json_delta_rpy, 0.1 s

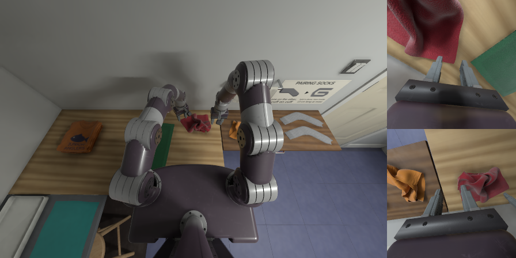R 461 -147 953, 1 0 -100, 1 100 0, 44. L 559 84 860, -1 0 -100, -51 86 1, 44. Base. Head 0 60. Camera 11 0 1650, 50 0 -87, 0 -100 0

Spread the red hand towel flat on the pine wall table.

{"right": {"position": {"x": -6.6, "y": -2.7, "z": 2.0}}, "left": {"position": {"x": 2.6, "y": -1.6, "z": -9.1}, "rotation": {"roll": 0.1, "pitch": 0.0, "yaw": 1.2}}}
